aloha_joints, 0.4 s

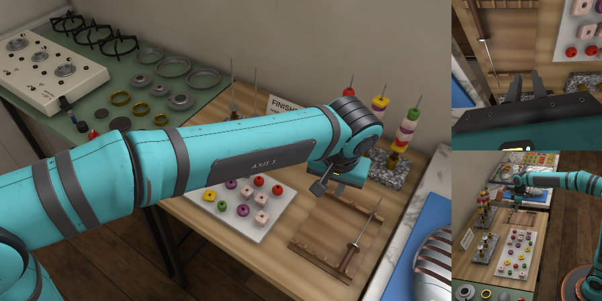R joints 30 1 105 7 67 -39, 618 -287 109, 17 3 -99, -13 99 1, 22. Camera 120 -371 737, 55 41 -73, 54 -84 -6
[0.516, 0.015, 1.826, 0.122, 1.171, -0.689, 0.20]

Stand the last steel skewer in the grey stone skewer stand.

[0.581, 0.174, 1.697, -0.117, 1.482, -0.481, 0.20]
